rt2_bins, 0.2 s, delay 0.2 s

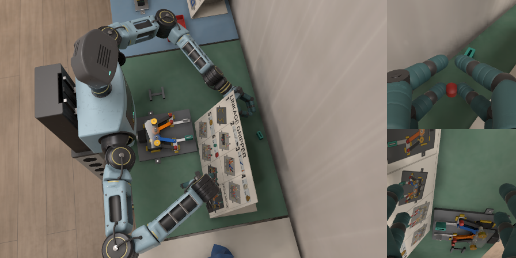R 322 -323 146, -4 26 -96, -99 -17 0, 103, tips 19 -60 131, 19 59 131, -19 60 131, -19 -60 131. L 594 -38 74, 60 -68 -42, -75 -66 0, 6, tips 19 11 132, 19 -11 131, -19 -13 132, -19 13 132. Base. Camera 275 -578 1371, 5 36 -93, 98 -18 -2

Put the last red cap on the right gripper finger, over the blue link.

0 128 128 128 128 128 128 19 128 128 128 128 128 128 128 128 128 128 128 128 92 143 129 128 129 107 242 128 128 128 128 128 128 128 129 127 128 127 128 128 128 128
